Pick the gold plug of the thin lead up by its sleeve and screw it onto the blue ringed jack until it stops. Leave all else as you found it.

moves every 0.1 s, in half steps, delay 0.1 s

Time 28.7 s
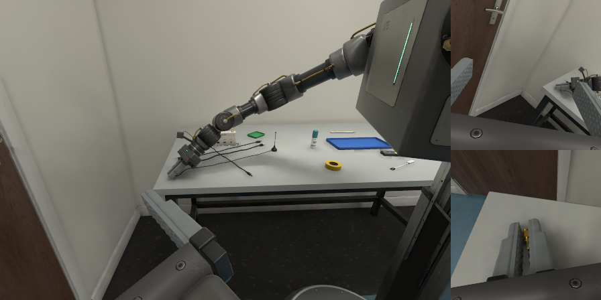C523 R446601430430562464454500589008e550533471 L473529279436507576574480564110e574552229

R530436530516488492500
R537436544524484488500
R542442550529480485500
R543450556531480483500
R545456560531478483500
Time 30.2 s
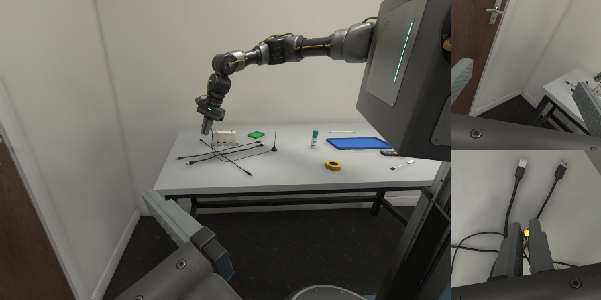C523 R479574473471596502413473541008e554491492 L473529279436507576574480564110e574552229

R548492569532480484500
R547496567533480483500
R547496567532480484500
R546498565531480483500
R546500565531480483500
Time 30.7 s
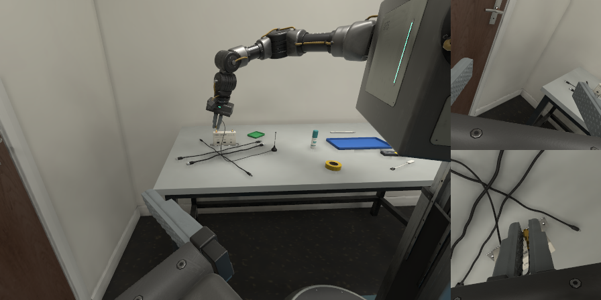C523 R491573490482595525404477518008e556485494 L473529279436507576574480564110e574552229

R546504565532480484500
R547506564532480484500
R544508561532480484500
R543514558532480484500
R539518555531480486500
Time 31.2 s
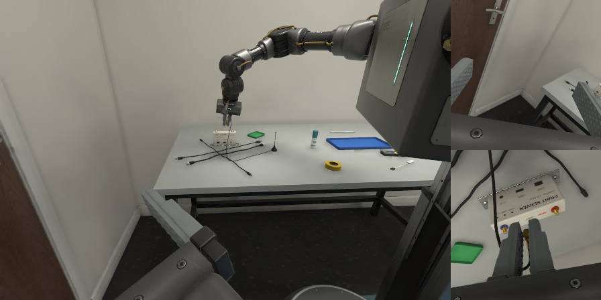C523 R503575506488587548401489495008e558484495 L473529279436507576574480564110e574552229

R533524548528482486500
R528526539525484487500
R519530525519488492500
R512530514
R505522506
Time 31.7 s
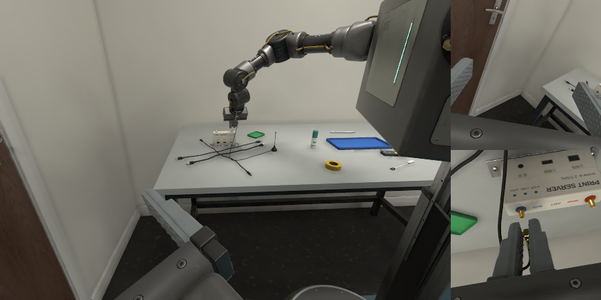C523 R509582514489578562402500482008e557489495 L473529279436507576574480564110e574552229

hold
hold
hold
R500500500
R502504501
R502506501
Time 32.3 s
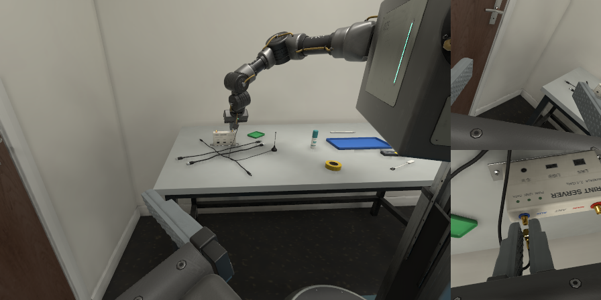C523 R509584515489578561402500482008e557490495 L473529279436507576574480564110e574552229

R502506501
R500506500
R500506500
R500504500
R500504500
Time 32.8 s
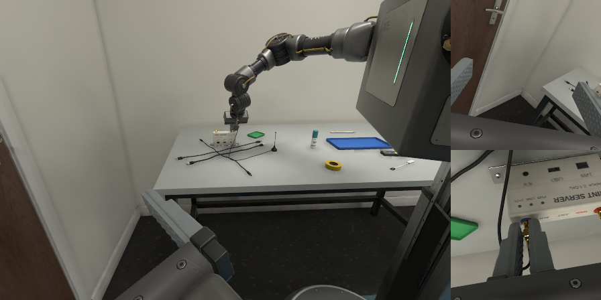C523 R509585515489578562402500482008e557491495 L473529279436507576574480564110e574552229

R500506500
R500500500
hold
hold
hold
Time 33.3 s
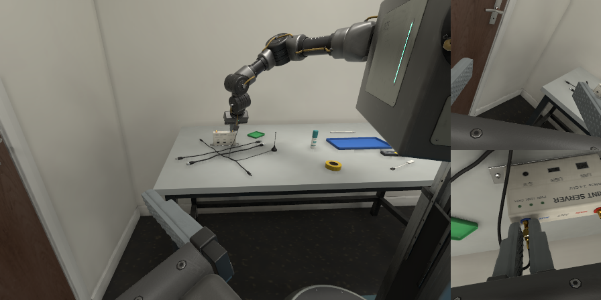C523 R509585515489578561402500482008e557491495 L473529279436507576574480564110e574552229

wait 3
R500502500
hold
hold
R499500502503504500500
R499498502506510499500
R499498502510516500500
R499496502514518501500
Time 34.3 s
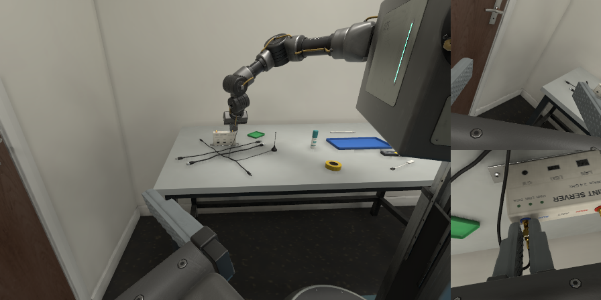C523 R509585515492576564401500487008e555492493 L473529279436507576574481564110e574552229

R500498500513516500500
R500498500510514500500e474508472
hold
hold
hold
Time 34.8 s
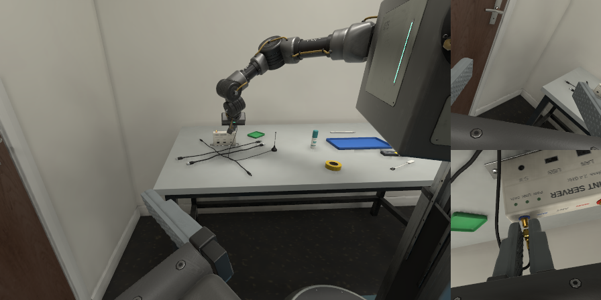C523 R509585515499571570400500498008e549495486 L473529279436507576574480564110e574551229

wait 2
R498502499
R498504499
R500506500
R502506501
hold
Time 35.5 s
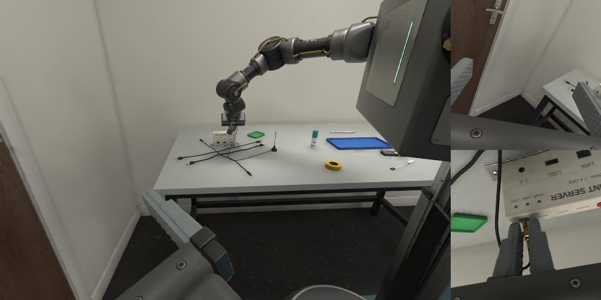C523 R509585515499571571400501498008e548495486 L473529279436507576574480564110e574551229

R500500500
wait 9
R500502500
R500502500500502500500
R500504500500512500500
R500504500500524500500e478508473
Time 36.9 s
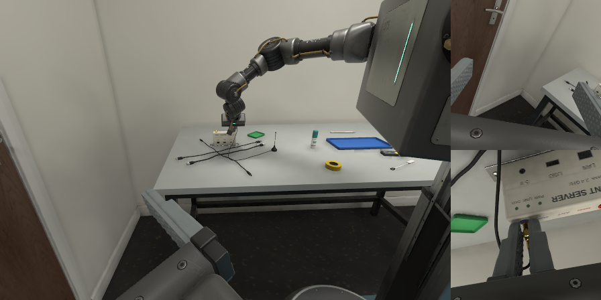C523 R509586515501571571400501501008e547496485 L473529279436507576574481564110e574551229

R500504500499532502500e469506461
R500504500499532502500
R500504500499532502500
R500504500500532500500
R500504500500532500500
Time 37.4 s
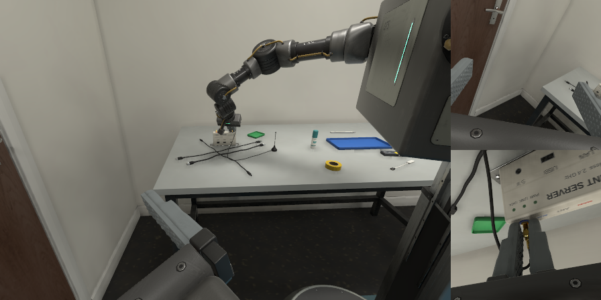C523 R509586515520571568404500529008e540500475 L473529279436507576574480564110e574551229

R500502500500530500500
R500500500499518502500
R500498500
R500496500499502502500
hold
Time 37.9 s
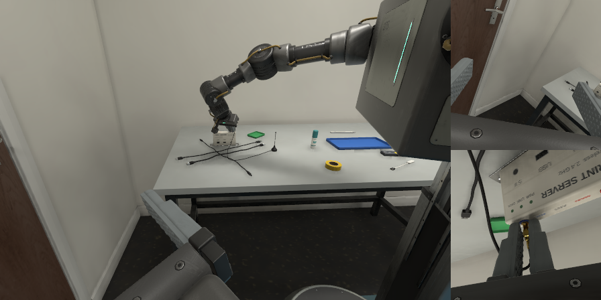C523 R509586515529571564409500541008e537503469 L473529279436507576574480564110e574552229

hold
R500496500501500498510
R500496500501500498507
hold
R501498498
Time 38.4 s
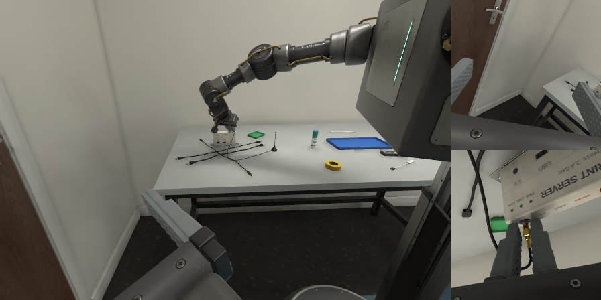C523 R509585515530571564409501542016e536503468 L473529279436507576574480564110e574551229

R501502498499500502500
R500502500494504505500
R499500502487510510500
R500500503482516517500
R502500501478518519500
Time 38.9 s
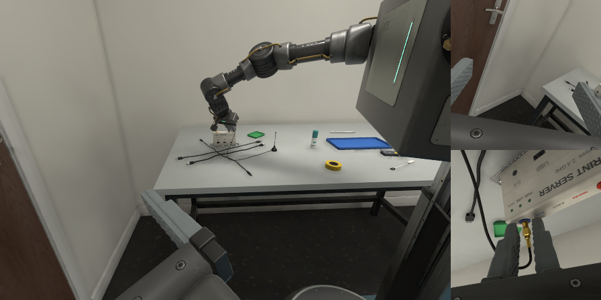C523 R508585515529577556412498548015e538500472 L473529279436507576574480564110e574551229

R502500501477520520500
R502500501475520519500
R500500503475520519500
R500500503477518520500
R502500501477518520500
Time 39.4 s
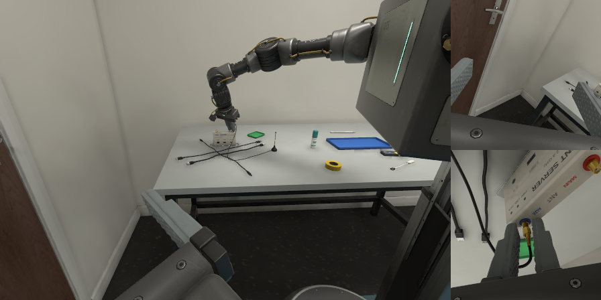C523 R508585516522591535422495563015e546495483 L473529279436507576574480564110e574551229

R502502501477518520500
R502502501475520519500
R502504501475520519500
R502502501475520519500
R503502500478518519500
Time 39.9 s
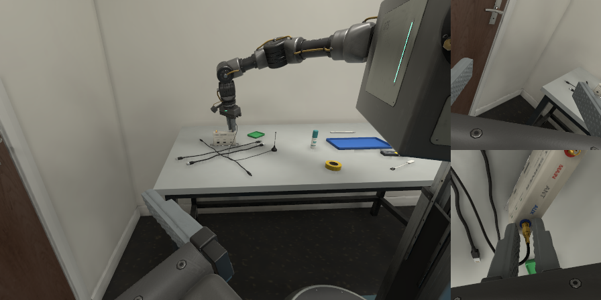C523 R509586516511598514434497575015e554494492 L473529279436507576574480564110e574551229

R501500498479516517500
R500500500485512513500
R500500500491508508500
hold
hold
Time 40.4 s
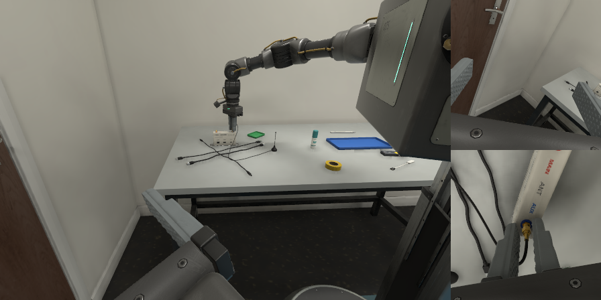C523 R509586516500600501443500582015e563495499 L473529279436507576574481564110e574551229

hold
hold
R500500500500498500485
hold
R500500500
hold
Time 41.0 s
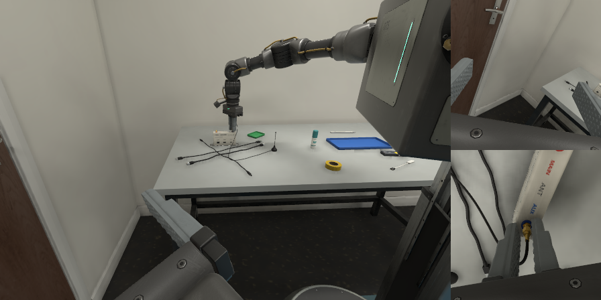C523 R509586516500600501442500581008e563495499 L473529279436507576574481564110e574551229

R501500498500508500500
R501500498500546500500
R501500498500590500500e501502498
R501500498500614500500e498500499
R501500498500618500500e498496499
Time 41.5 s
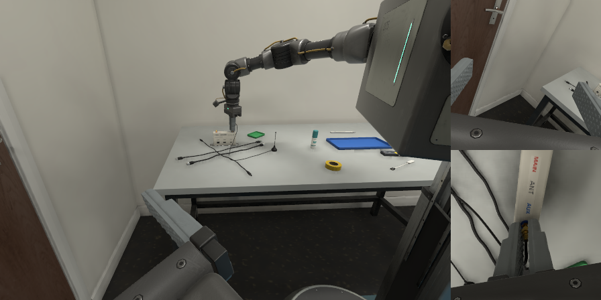C523 R509586516500600501469499595008e563496499 L473529279436507576574480564110e574551229

R501500498502618501500
R501500498502618501500e503500502
R501500498500620500500e496496499
R501500498500618500500
R501500498500620500500e500502500
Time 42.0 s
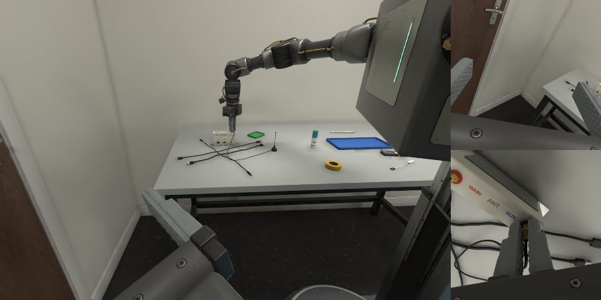C523 R509586516500600500567500575008e563495499 L473529279436507576574481564110e574551229

R501500498500618500500e501500498
R501500498500620500500e498496499
R501500498501618498500
R501500498500618500500e497500500
R501500498502620501500e502492501
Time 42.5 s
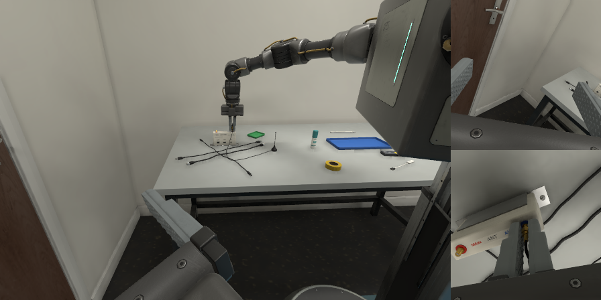C523 R509586516501600501595500469008e563496499 L473529279436507576574480564110e574552229

R501500498502618501500
R501500498500618500500e501502498
R501500498500618500500
R501500498500618500500e501500498
R501500498500618500500e500492497
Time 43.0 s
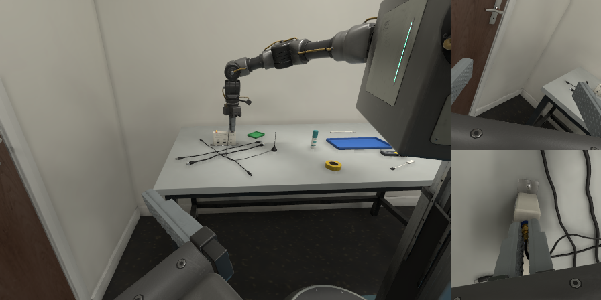C523 R509586516500600501520501402008e563496499 L473529279436507576574480564110e574551229

R501500498500610500500
R501498498500572500500
R501498498500530500500
hold
hold
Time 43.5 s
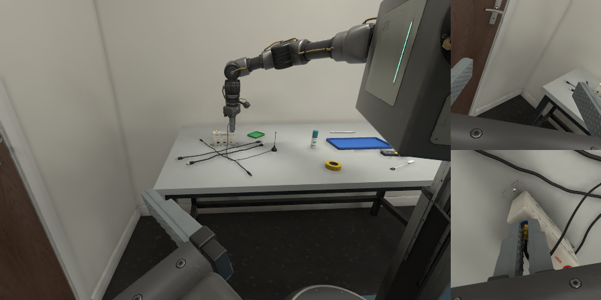C523 R509586516500600501458501409008e563496499 L473529279436507576574481564110e574551229

R501498498500498500510
R501498498500498500508
hold
hold
R499500502500492500500
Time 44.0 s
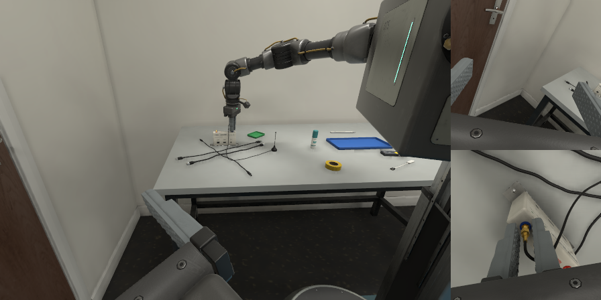C523 R509586516500600501459501409016e563496499 L473529279436507576574480564110e574551229

R500500500498454499500
R500500500498412499500
R500500500500386500500
R500500500500382500500e496474499
R502500501500380500500
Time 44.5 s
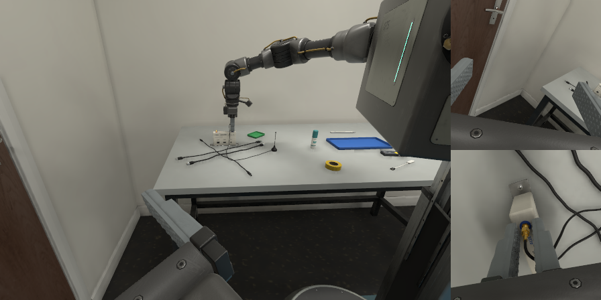C523 R509586516500600500508500400016e563494499 L473529279436507576574480564110e574551229

R502500501498380499500
R500500500498382499500
R498498499500382500500
R500500500500382500500e499494502
R502500501500382500500e503502502
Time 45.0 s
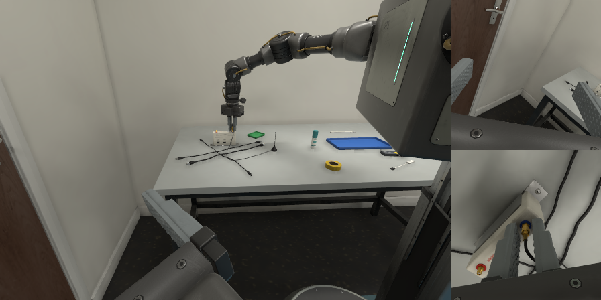C523 R509586516500600501595500467016e561488498 L473529279436507576574480564110e574551229

R502500501498380499500e500506500
R500498500500380500500
R498500499500382500500e500498500
R500500500500382500500e502502501
R500500500498382499500e498506499
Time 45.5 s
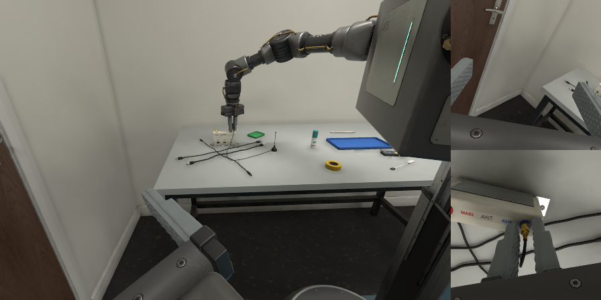C523 R509586516500600501576499566016e562489498 L473529279436507576574481564110e574551229

R500500500498380499500e500502497
R500500500498382499500e498504499
R500500500500380500500e503504502
R500500500500382500500
R503500500500388500500e500498503
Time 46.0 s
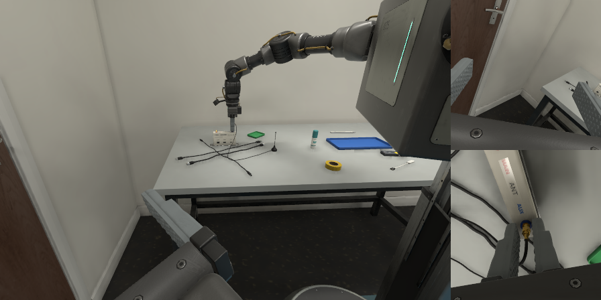C523 R509586516500600501481499598016e562489498 L473529279436507576574480564110e574552229

R500498500500430500500 Le500500500
R502500501500472500500
hold
R497496500500500500485
hold
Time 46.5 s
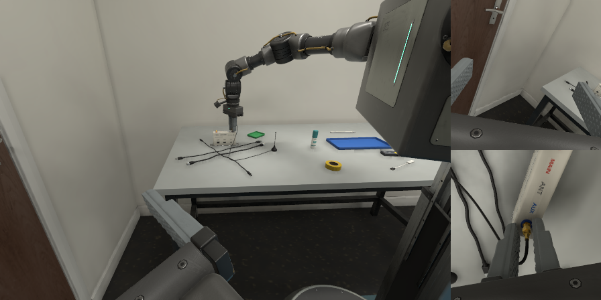C523 R509586516500600501442499581016e562489499 L473529279436507576574481564110e574552229

hold
hold
hold
hold
R501500498500508500500
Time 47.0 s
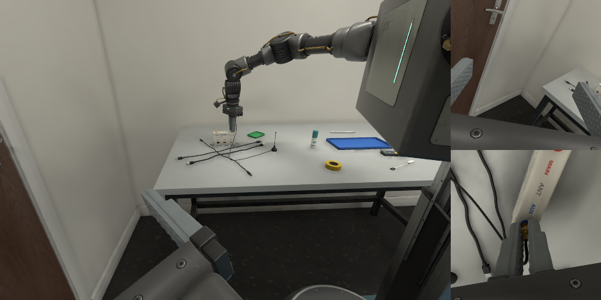C523 R509586516500600501442499581008e562489498 L473529279436507576574480564110e574552229

R501500498500546500500
R501500498500588500500
R501500498500614500500
R501500498500618500500
R501500498502620501500
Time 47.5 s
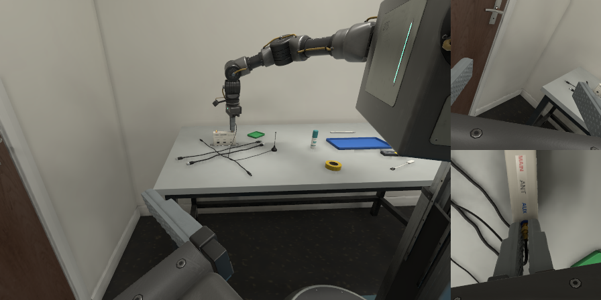C523 R509586516501600501500499600008e562493499 L473529279436507576574480564110e574552229

R501500498502618501500
R501500498502620501500e502508501
R501500498499618502500e502500501
R501500498500618500500e498500499
R501500498500620500500e501498498
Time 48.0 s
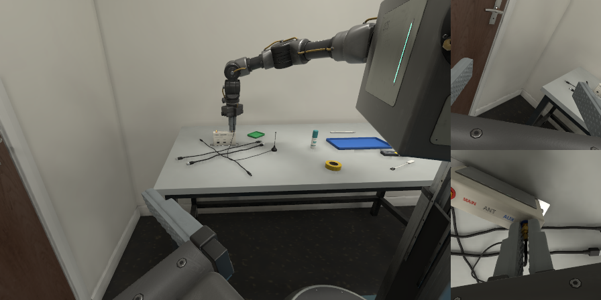C523 R509586516500600500586500550008e563496499 L473529279436507576574481564110e574551229

R501500498502620501500
R501500498502618501500e500498503
R501500498500618500500e500494497
R501500498500618500500
R501500498500618500500e501502498
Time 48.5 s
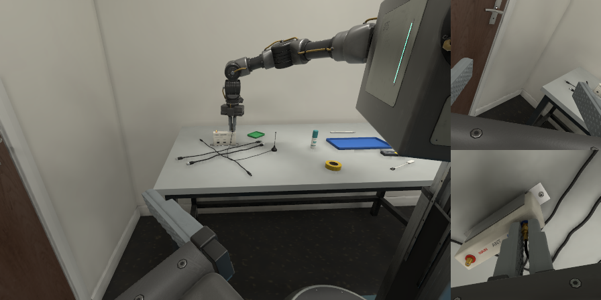C523 R509586516500600501591500459008e563495499 L473529279436507576574481564110e574552229

R501500498500618500500e500496497
R501500498500618500500
R501500498500618500500e501500498
R501500498500618500500e498498499
R501500498500612500500
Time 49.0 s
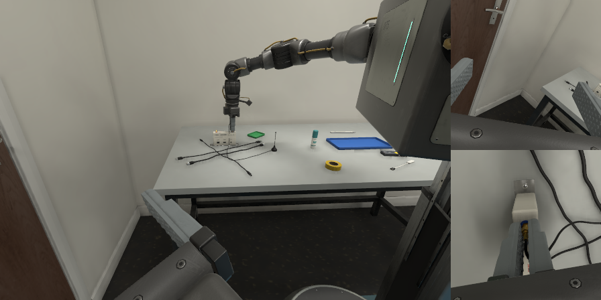C523 R509586516500600501511501401008e563496499 L473529279436507576574480564110e574551229

R501500498500574500500
Re500498500
hold
hold
hold
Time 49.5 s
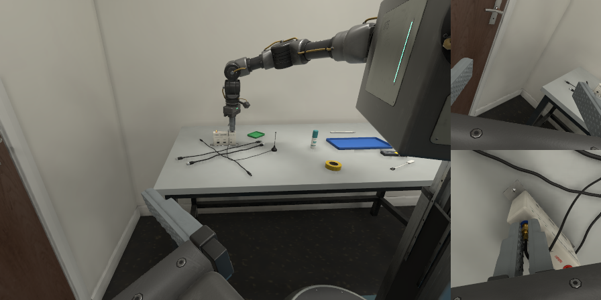C523 R509586516500600501458501409008e563496499 L473529279436507576574481564110e574551229

R501500498500500500510
R501500498500500500508
hold
hold
R500498500500474500500
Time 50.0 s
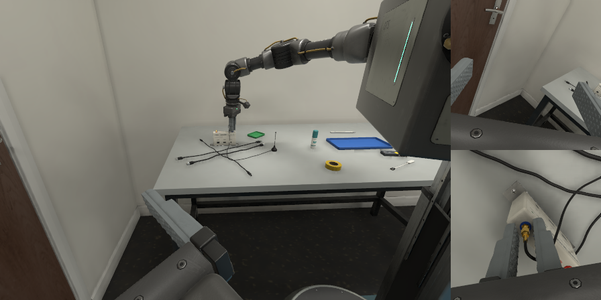C523 R509586516500600501458501409016e563496499 L473529279436507576574480564110e574551229

R500498500500430500500
R500500500498394499500
R502500501498382499500
R499498502500382500500
R500500500500382500500e496476499
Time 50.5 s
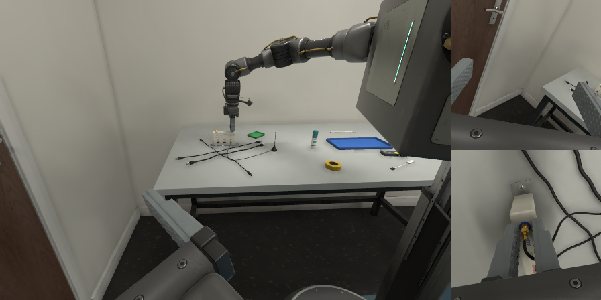C523 R509586516500600500520500402016e563493499 L473529279436507576574481564110e574551229

R500500500500380500500
R500500500498382499500
R500498500498382499500e495492496
R500500500500380500500e503500500
R502500501500380500500e503502502
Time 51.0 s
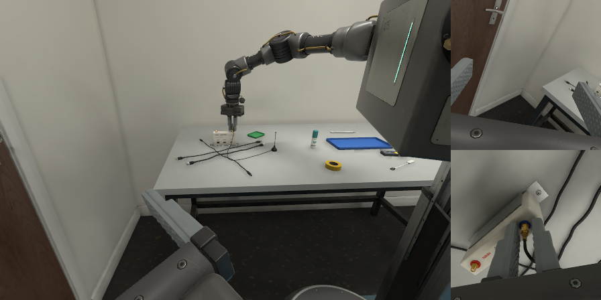C523 R509586516501600500597499477016e562489498 L473529279436507576574480564110e574552229

R502500501500382500500e502500501
R500500500500382500500e500502503
R500500500500382500500e502500501
R500500500498380499500e496500499
R500498500498380499500e497502500
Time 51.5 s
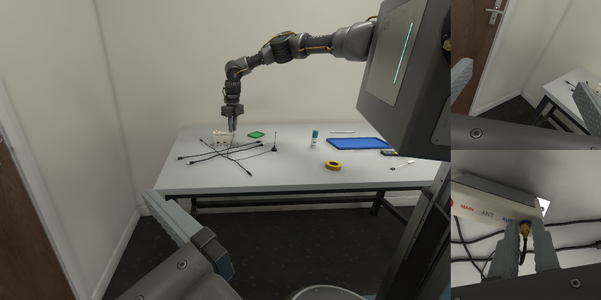C523 R509586516500600501576499565016e562489498 L473529279436507576574480564110e574552229

R500500500500382500500
R500500500500382500500e502500501
R500500500500382500500
R500500500498382499500e498504499
R500498500498406499500
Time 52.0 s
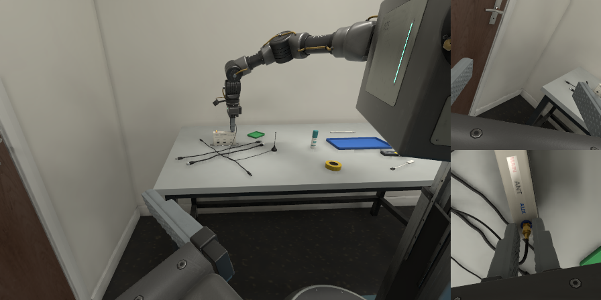C523 R509586516500600501471499596016e561489498 L473529279436507576574480564110e574552229

R500500500500452500500
R500500500500486500500
hold
R502500501500500500485
hold
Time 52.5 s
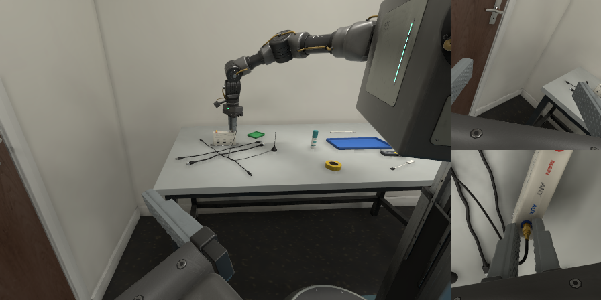C523 R509586516501600500442500581016e561489498 L473529279436507576574481564110e574552229

R500500500
hold
R501500498500526500500
R501500498500570500500
R501500498500604500500
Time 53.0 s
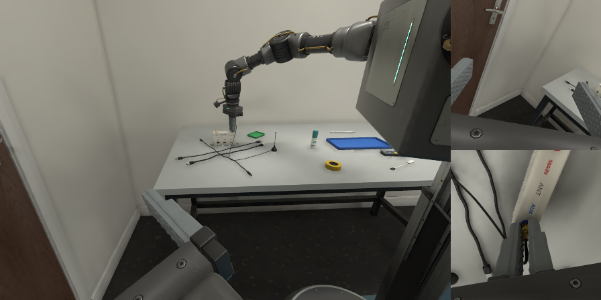C523 R509586516500600501452500588008e562490498 L473529279436507576574481564110e574552229

R501500498502618501500
R501500498502620501500
R501500498502618501500
R501500498500618500500
R501500498500618500500e501510498
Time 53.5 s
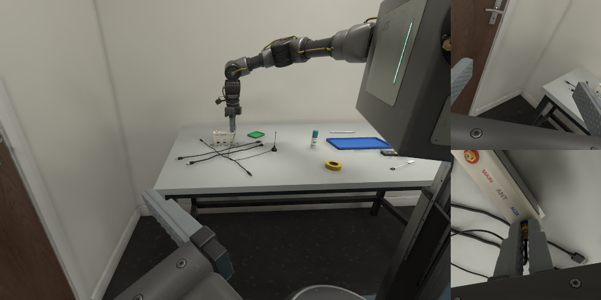C523 R509586516500600501541499591008e563494499 L473529279436507576574480564110e574552229

R501500498502620501500e499502502
R501500498502620501500
R501500498500618500500e500500497
R501500498500618500500
R501500498500618500500e498496499
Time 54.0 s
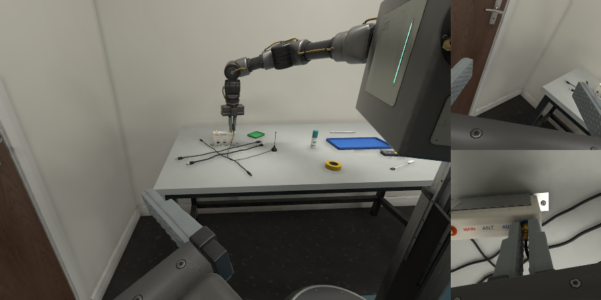C523 R509586516500600500600500500008e563496499 L473529279436507576574481564110e574551229

R501500498502620501500e504494501
R503500500500620500500
R503500500500618500500e500500500
R503500500500618500500e497498500
R503498500500618500500e499496502
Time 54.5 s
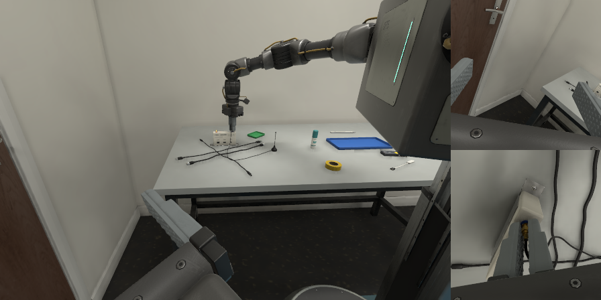C523 R509586516500600501550500413008e563495499 L473529279436507576574480564110e574552229

R501498498500618500500
R501498498500618500500e501500498
R501498498500596500500
R501498498500548500500
hold
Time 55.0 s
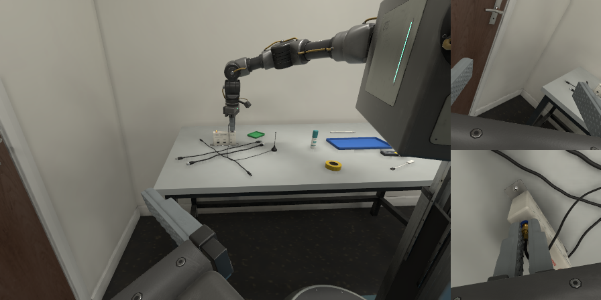C523 R509586516500600500460500408008e563496499 L473529279436507576574481564110e574551229

hold
R501498498500500500510
R503498500500500500508
hold
hold
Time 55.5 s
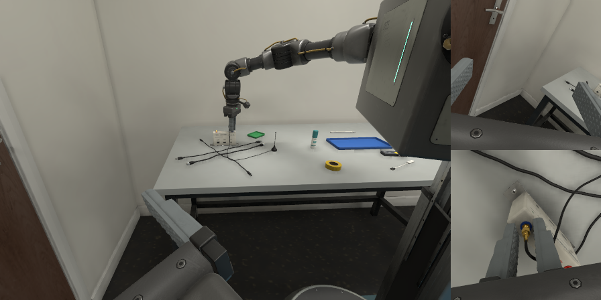C523 R509586516500600500458500409016e564496499 L473529279436507576574480564110e574551229

R498500499500492500500
R498500499500454500500e494486501
R500500500500410500500
R500498500498386499500
R500500500498382499500
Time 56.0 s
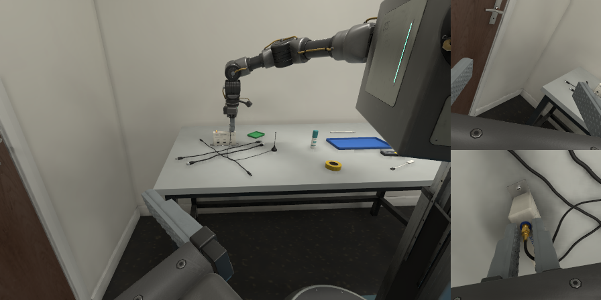C523 R509586516500600500509500400016e563493499 L473529279436507576574480564110e574552229

R500500500500382500500
R500500500500382500500e494472498
R500500500500380500500e497484498
R500498500500382500500
R502500501500380500500e502498501
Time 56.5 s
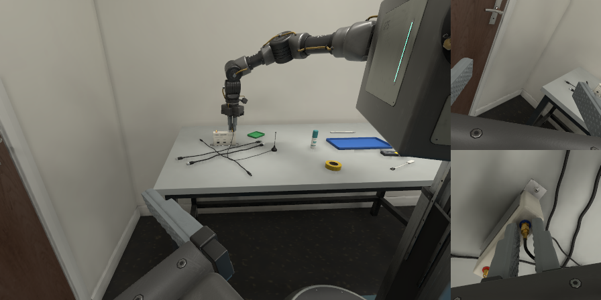C523 R509586516500600500591500458016e562489498 L473529279436507576574481564110e574551229

R500500500498382499500e497500498
R500500500498382499500e498504499
R500500500500382500500
R500498500500382500500e500494500
R500500500500382500500e501500498
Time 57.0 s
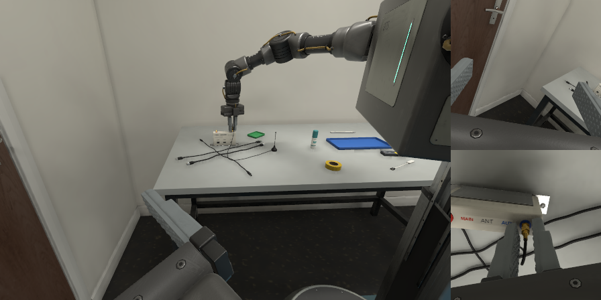C523 R509586516500600500582499558016e561488498 L473529279436507576574480564110e574552229

R500500500500382500500e504506501
R502500501500382500500
R502500501498382499500e497498500
R498500499498382499500e497504498
R500500500498380499500e498506499
